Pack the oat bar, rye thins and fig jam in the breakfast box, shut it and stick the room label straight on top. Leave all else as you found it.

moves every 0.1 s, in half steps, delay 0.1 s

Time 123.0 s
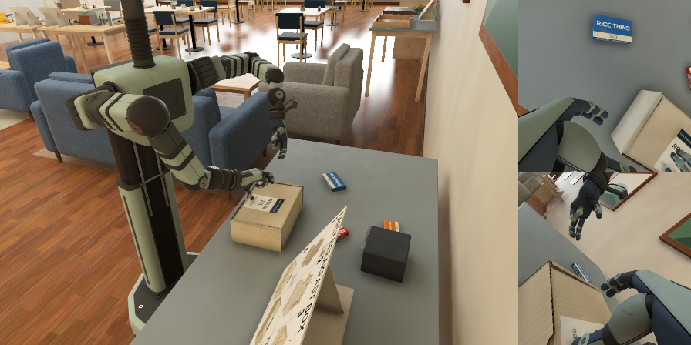C532 R496665495540588525576453545069t513498605i520581605m505580605r492534556e435577444 L513651539473536411467409474070t512502605i520419605m505420605r492466555e488597634

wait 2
R499496497t500499499
R505488496
R519482489
R533482483
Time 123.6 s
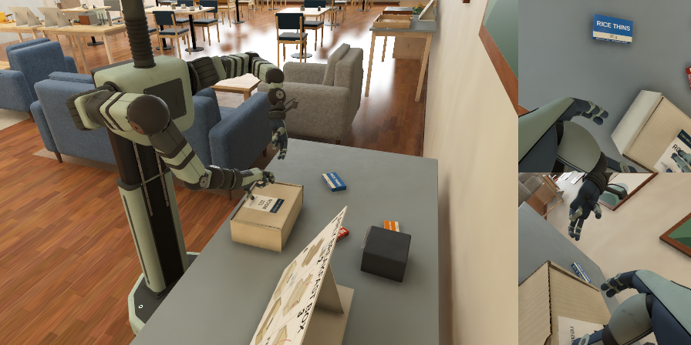C532 R497664495540588525576453545070t513498604i520581605m505580605r492534556e435576444 L513651539473536411467409473070t512502605i520419605m505420605r492466555e488597634

R535494483
R533508483t500500501
R522514488
R512514493
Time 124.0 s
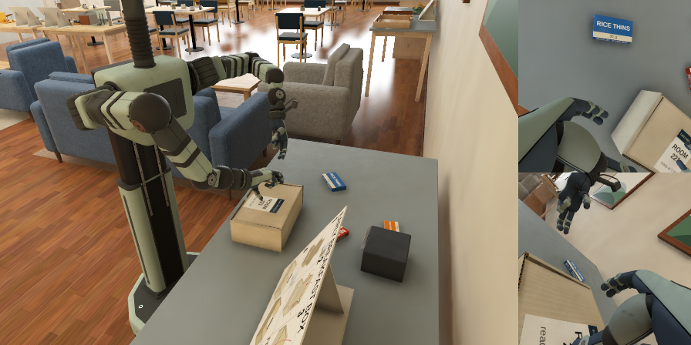C532 R505663491540588525576453545071t513497604i520581605m505580605r492534556e436578446 L513651539473536411467409473070t512502605i520419605m505420605r492466555e488597634

R509508494t500501500
R514506490
R525504488
R530504484t497501500
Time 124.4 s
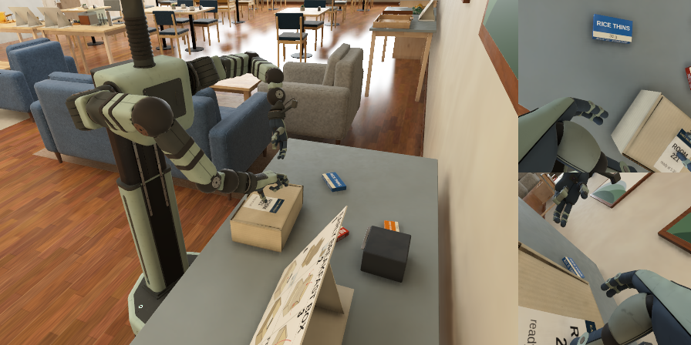C532 R508664490540588525576453545070t515498605i520581605m505580605r492534556e437579446 L512651540473536411467409474070t512502605i520419605m505420605r492466555e488597634

R533504483
R531504482
R522504485t495499499
R514504490
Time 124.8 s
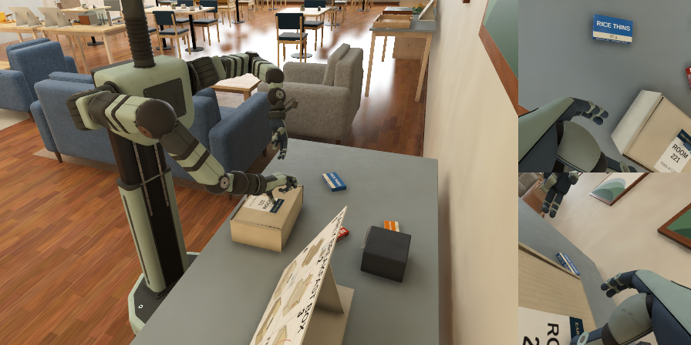C532 R515664487539588525576453545069t515499605i520581605m505580605r492534556e438581447 L513651540473536411467409474070t512502605i520419605m505420605r492466555e488597634

hold
Rt495498499
hold
Rt495498500
hold
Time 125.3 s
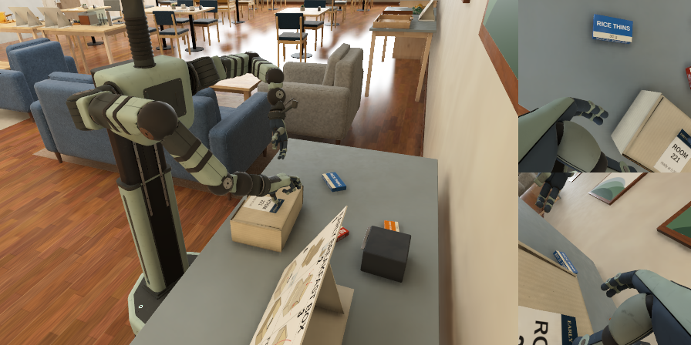C532 R517664486540588525576453545069t513499604i520581605m505580605r492534556e438582448 L513651540473536411467409474070t512502605i520419605m505420605r492466555e488597634

Rt496497500
R498502496
R496494495
R490482493
R477464487t500499500
R461454476t503501500
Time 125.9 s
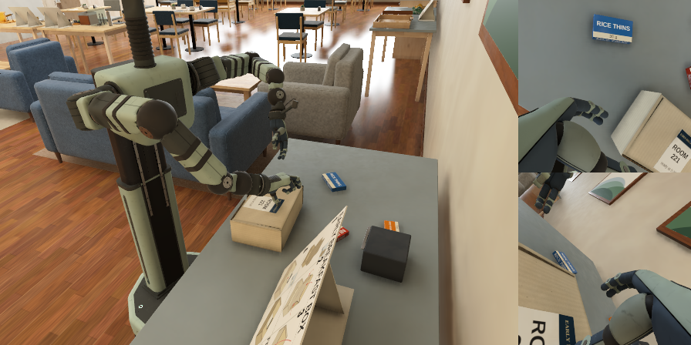C532 R516662485540588525576453545071t509497604i520581605m505580605r492534556e437578446 L513651539473536411467409473070t512502605i520419605m505420605r492466555e488597634

R439458462
R422470448
R414478438
R409482435
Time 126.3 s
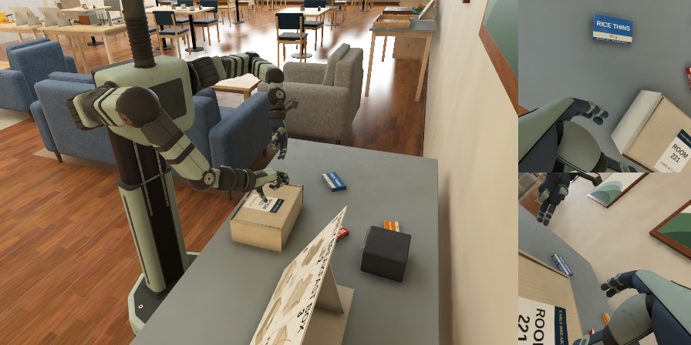C532 R502654476540588525576453545070t512498604i520581605m505580605r492534556e426568438 L513651540473536411467409474070t512502605i520419605m505420605r492466555e488597634

R409482435e429476455
R409482438500500500500
R413484440
R418486443
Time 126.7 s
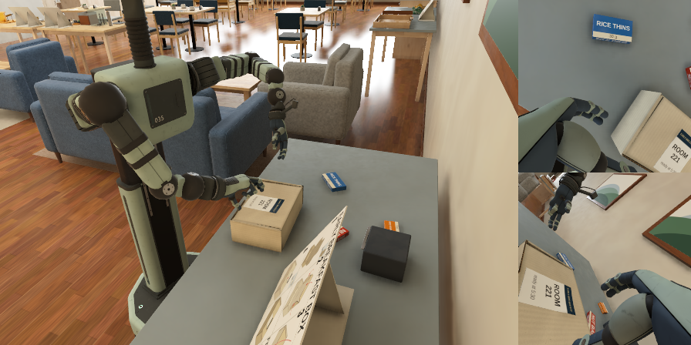C532 R483650462540588525576453544070t512498604i520581605m505580605r492534556e411563430 L513651539473536411467409473070t512502605i520419605m505420605r492466555e488597634

R438488456
R461492472
R480498487
hold
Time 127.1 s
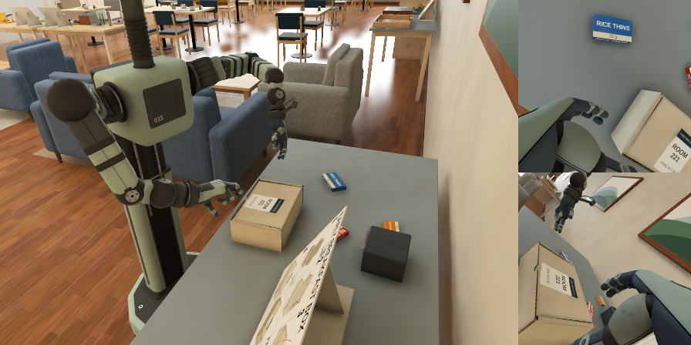C532 R472648454540588525576453544070t512498604i520581605m505580605r492534556e403561427 L512651539473536411467409473070t512502605i520419605m505420605r492466555e488597634

hold
hold
hold
hold
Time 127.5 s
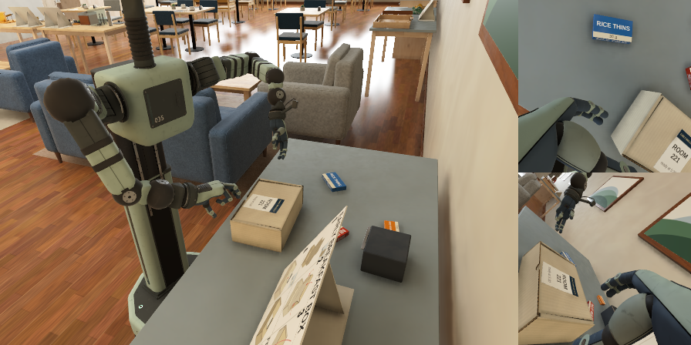C532 R472648453540588525576453545070t512498604i520581605m505580605r492534556e403561427 L513651539473536411467409473070t512502605i520419605m505420605r492466555e488597634

hold
hold
hold
hold
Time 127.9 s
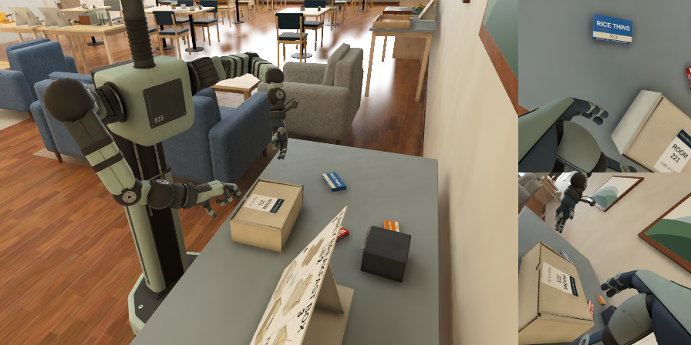C532 R472648453540588525576453545070t512498604i520581605m505580605r492534556e403561427 L513651539473536411467409473070t512502605i520419605m505420605r492466555e488597634

hold
hold
hold
hold
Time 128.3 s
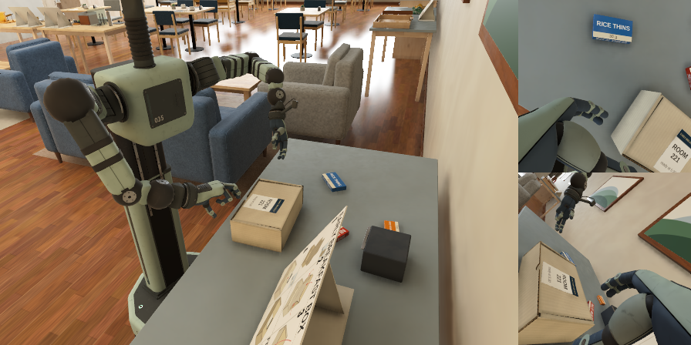C532 R472648453540588525576453545070t512498604i520581605m505580605r492534556e403561427 L513651539473536411467409473070t512502605i520419605m505420605r492466555e488597634

done
